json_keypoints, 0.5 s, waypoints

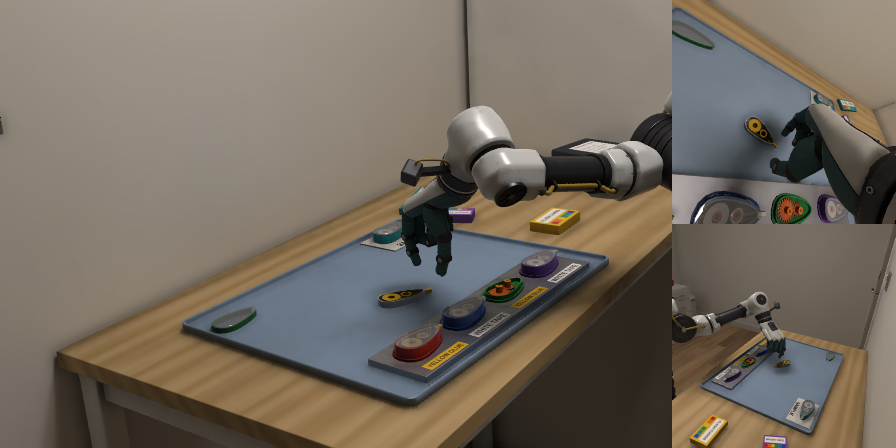R 461 -416 66, 0 1 -100, 6 -100 -1, 25, tips 15 19 124, 15 75 125, 6 43 74, -9 40 66, -21 39 59. Base. Camera 1170 617 546, -45 -84 -31, -86 50 -8
{"arm": {"points": [461.5, -417.3, 186.3, 460.0, -393.9, 66.5, 462.6, -438.5, 66.1], "thumb": [15.0, 19.1, 123.9], "index": [15.4, 74.6, 125.0], "middle": [5.8, 43.1, 74.1], "ring": [-9.5, 39.6, 66.1], "little": [-20.9, 39.1, 59.3]}, "base": [0.0, 0.0, 0.000]}

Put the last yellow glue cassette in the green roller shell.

{"arm": {"points": [503.0, -443.9, 179.9, 506.2, -421.0, 60.1, 499.0, -465.2, 59.8], "thumb": [15.1, 19.0, 123.9], "middle": [6.2, 43.1, 73.9], "ring": [-9.5, 39.7, 66.3], "little": [-21.6, 39.0, 58.7]}, "base": [-0.2, 0.0, 0.000]}
